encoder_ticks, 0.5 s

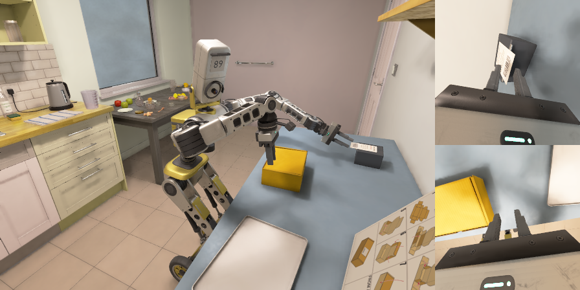R joints 120 50 -93 107 -75 98 -124, 427 -208 1022, 18 0 -98, 1 -100 0, 30. L joints 104 46 -121 79 22 -20 0, 711 292 936, 93 -11 -34, -34 4 -94, 28. Torso joints 299. Base. Camera 584 -982 1434, -40 82 -42, 90 43 -2
3408,2617,988,3260,1198,3158,642,30,3227,2571,670,2943,2295,1818,2042,28,299,0,0,2048

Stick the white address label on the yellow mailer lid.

3408,2617,988,3260,1198,3158,642,30,3217,2541,667,2893,2310,1839,2039,0,299,0,0,2048
